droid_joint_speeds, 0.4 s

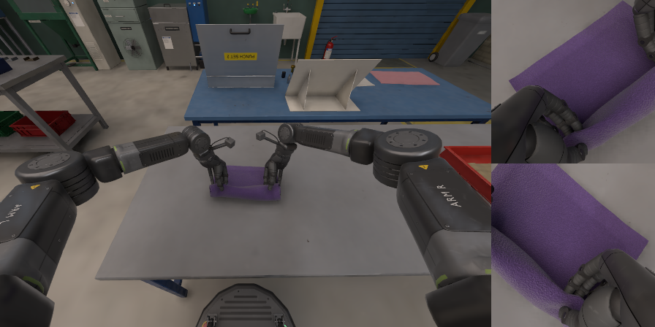R joints 85 20 -111 59 118 -70 29, 483 -90 46, -76 16 -63, 65 19 -74, 12, tips 16 32 124, 21 59 125, 4 58 126, -12 53 121, -28 55 109. L joints 77 30 -92 80 86 -67 46, 481 87 52, -56 -16 -81, -83 19 53, 14, tips 16 -31 124, 21 -61 125, 4 -61 126, -12 -56 122, -28 -57 109. Torso joints 316. Base. Head 0 46. Camera 86 0 607, 68 0 -73, 0 -100 0

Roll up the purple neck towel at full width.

[-0.08, -0.17, 0.06, -0.42, 0.08, -0.22, -0.20, 0.91, 0.000, 0.000, 0.000, 0.000, 0.000, 0.000, 0.000, 0.000, 0.000, 0.000, 0.000, 0.000, 0.000, 0.000, 0.000, -0.03, -0.32, 0.09, -0.75, 0.38, -0.38, -0.43, 0.87, 0.000, 0.000, 0.000, 0.000, 0.000, 0.000, 0.000, 0.000, 0.000, 0.000, 0.000, 0.000, 0.000, 0.000, 0.000, 0.000, 0.000, 0.000, 0.000, 0.00, 0.00]
